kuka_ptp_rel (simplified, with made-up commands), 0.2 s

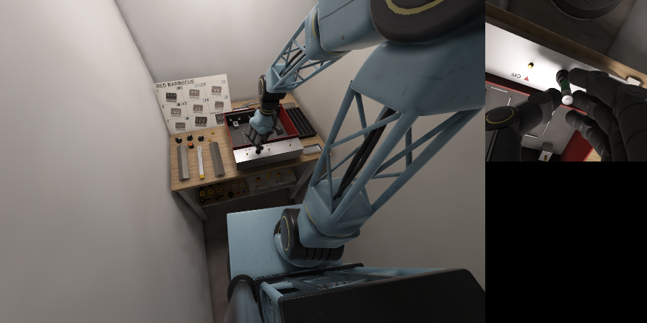R joints 9 8 13 132 4 42 -115, 494 50 190, -3 7 -100, -46 89 7, 9, tips 0 -16 176, 30 11 177, 0 16 178, -30 11 177. Torso joints 498. Base. Camera 9 195 795, 53 -7 -84, -13 -99 0

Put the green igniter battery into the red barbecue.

PTP_REL {A1 0.24, A2 0.57, A3 -0.01, A4 0.12, A5 0.48, A6 -0.45, A7 -0.74}
GRIP(0.0)
SET_middle({middle_x 0.0, middle_y -1.0, middle_z -0.5})
